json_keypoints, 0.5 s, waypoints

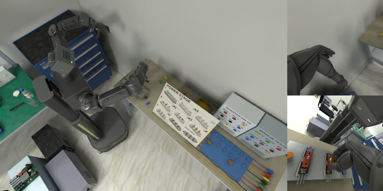R 444 -99 77, 0 0 -100, -97 24 0, 17, tips 12 23 104, 18 52 105, 3 53 105, -10 47 102, -23 49 92. L 448 331 312, 0 0 -100, -100 0 0, 81, tips 13 10 103, 18 -89 104, 3 -90 105, -11 -90 102, -24 -88 86. Base. Camera 174 -779 1211, 21 42 -88, 83 -56 -7
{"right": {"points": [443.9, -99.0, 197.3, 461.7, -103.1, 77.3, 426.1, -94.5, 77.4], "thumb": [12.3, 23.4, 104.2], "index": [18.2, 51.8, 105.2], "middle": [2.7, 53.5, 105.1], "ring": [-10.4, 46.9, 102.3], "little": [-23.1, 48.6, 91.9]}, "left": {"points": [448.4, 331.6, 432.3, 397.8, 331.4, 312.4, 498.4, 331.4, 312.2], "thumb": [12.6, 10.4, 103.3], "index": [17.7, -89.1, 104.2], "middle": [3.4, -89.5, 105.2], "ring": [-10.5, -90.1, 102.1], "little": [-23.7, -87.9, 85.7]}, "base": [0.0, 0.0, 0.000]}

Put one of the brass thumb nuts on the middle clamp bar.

{"right": {"points": [442.3, -98.0, 190.5, 450.5, -105.1, 70.5, 434.1, -90.6, 70.5], "thumb": [13.5, 41.2, 98.3], "index": [17.2, 42.5, 102.4], "middle": [3.9, 45.3, 101.8], "ring": [-10.4, 47.2, 102.3], "little": [-23.0, 49.4, 91.9]}, "left": {"points": [448.5, 331.6, 432.2, 397.9, 331.4, 312.3, 498.5, 331.4, 312.1]}, "base": [-0.1, 0.0, 0.000]}
